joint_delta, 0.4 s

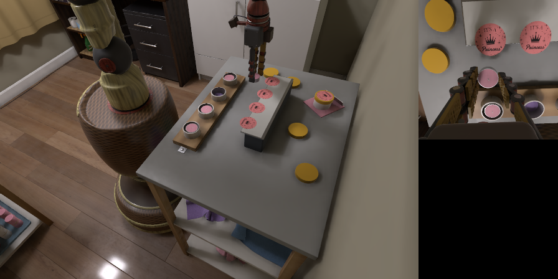R joints -2 -3 30 100 0 53 25, 520 20 78, 1 0 -100, -38 -93 0, 36. Torso joints 32. Base. Camera 476 -729 601, -12 64 -76, 99 10 -7

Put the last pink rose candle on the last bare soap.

R554426493560501524446496 B500500500
